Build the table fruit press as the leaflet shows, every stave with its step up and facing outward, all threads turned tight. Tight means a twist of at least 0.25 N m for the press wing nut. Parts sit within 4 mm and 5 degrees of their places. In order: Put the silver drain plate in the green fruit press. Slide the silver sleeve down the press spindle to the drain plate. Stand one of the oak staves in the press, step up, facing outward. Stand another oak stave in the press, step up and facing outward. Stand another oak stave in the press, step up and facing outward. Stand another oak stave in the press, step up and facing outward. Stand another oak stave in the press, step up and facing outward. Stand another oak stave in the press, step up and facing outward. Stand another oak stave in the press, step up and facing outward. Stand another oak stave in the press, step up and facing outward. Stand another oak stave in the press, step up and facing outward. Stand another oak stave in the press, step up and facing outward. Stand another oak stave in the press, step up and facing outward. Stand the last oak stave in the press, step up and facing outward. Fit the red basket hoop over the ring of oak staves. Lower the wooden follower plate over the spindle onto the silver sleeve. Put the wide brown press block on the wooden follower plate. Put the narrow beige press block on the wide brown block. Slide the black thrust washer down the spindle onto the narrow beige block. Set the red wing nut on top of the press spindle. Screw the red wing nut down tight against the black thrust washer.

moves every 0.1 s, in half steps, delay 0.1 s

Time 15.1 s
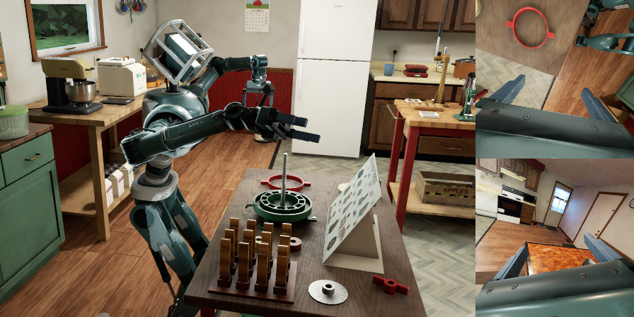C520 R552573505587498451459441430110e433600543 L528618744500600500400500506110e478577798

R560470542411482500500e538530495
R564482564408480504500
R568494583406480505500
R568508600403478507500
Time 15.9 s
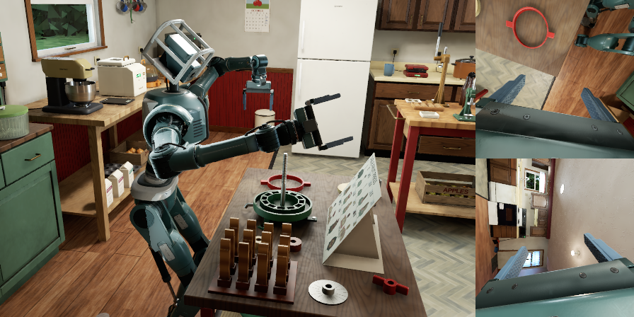C520 R579574541596474514471415543110e453609542 L528618744500600500400500506110e478577798

R547588607399472516500
R536596594401472518500
R527600575402472519500
R519604554404470521500
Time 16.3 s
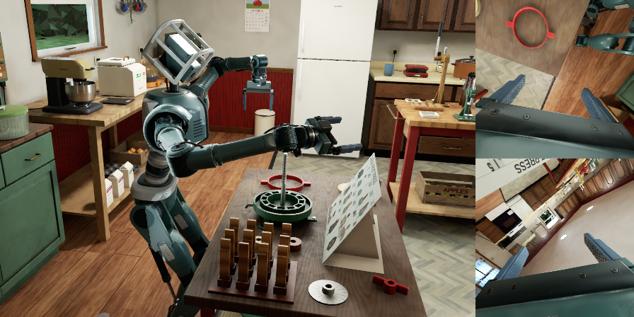C520 R588594563590508542463462585110e464609545 L528618744500600500400500506110e478577798

R511602532405472524500e545476518
R504594509407474524500e537470518
R497584487409476527500
R492574467411476527500
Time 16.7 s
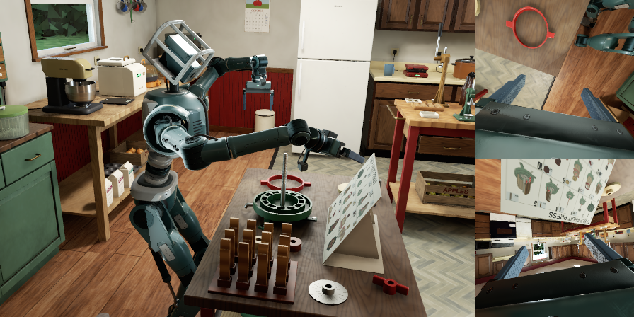C520 R590616569576553538446517582110e474604548 L528618744500600500400500506110e478577798

R486562449413478528500
R482550434416478530500e528468519
R478536424417478533500
R475520418421478534500
